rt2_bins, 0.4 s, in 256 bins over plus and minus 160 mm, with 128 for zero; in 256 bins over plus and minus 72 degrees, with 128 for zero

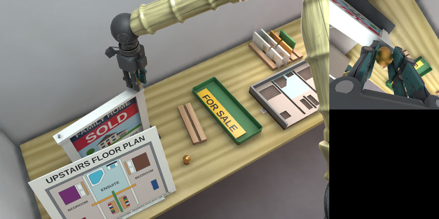R 765 -415 332, 1 0 -100, -6 -100 0, 28. Base. Camera 310 143 1144, 31 -49 -81, -89 -46 -6

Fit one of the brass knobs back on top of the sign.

0 128 128 127 128 128 44 255 128 128 128
